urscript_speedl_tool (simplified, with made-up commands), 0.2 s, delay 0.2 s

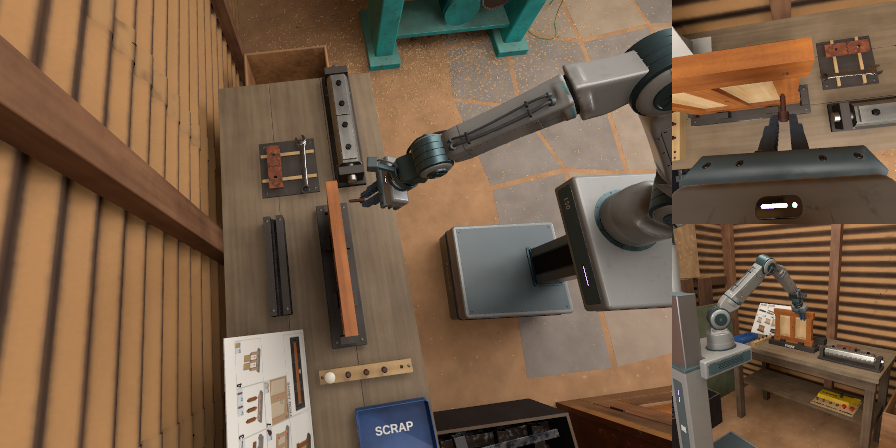R 74 808 310, -50 86 -7, -9 2 100, 15. Base. Camera 1072, 0 96 29, 100 0 0

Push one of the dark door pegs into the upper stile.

speedl(in_tool([0.001, 0.002, 0.000, 0.00, 0.00, 0.00]), a=5)
rq_move(255)
set_base([0.000, 0.000, 0.00])
